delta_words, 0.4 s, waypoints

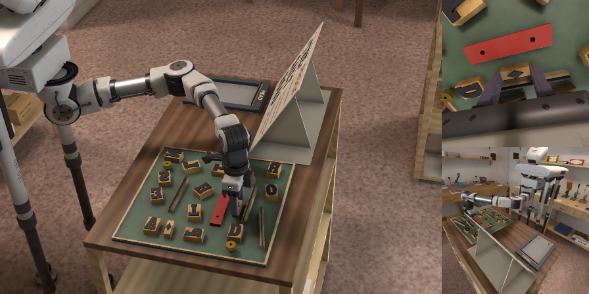R -12 1189 1275, 0 100 -1, 27 1 96, 49. Base. Camera 1226, -3 61 79, 100 5 0

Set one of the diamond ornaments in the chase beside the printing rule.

R up 25 tipaway 0 close 9 B500500500
